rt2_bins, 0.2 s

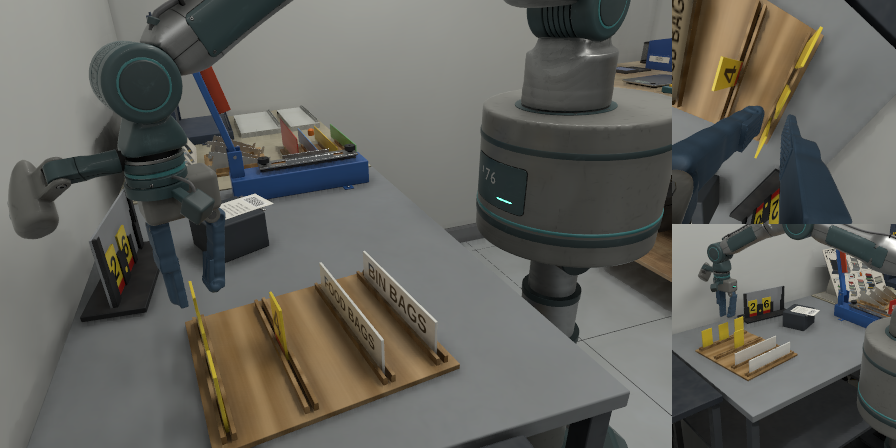R 747 206 126, 1 0 -100, 97 25 1, 26. Base. Camera 700 735 437, -25 -87 -43, -95 30 -7

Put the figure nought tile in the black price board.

0 125 138 127 129 129 107 181 128 128 128
